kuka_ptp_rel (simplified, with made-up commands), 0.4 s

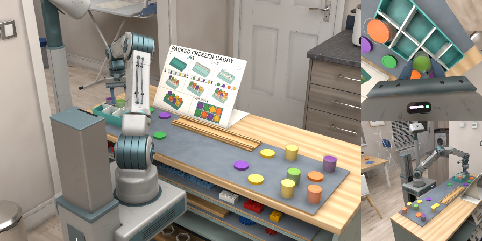R joints -34 42 28 77 -21 66 15, 438 464 84, 0 -1 -100, -76 66 0, 47. Torso joints 490. Base. Camera -840 -948 910, 69 57 -44, 63 -78 -2

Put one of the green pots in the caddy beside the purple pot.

PTP_REL {A1 -0.47, A2 0.50, A3 -0.32, A4 -0.28, A5 -0.37, A6 0.13, A7 0.26}
GRIP(65.1)
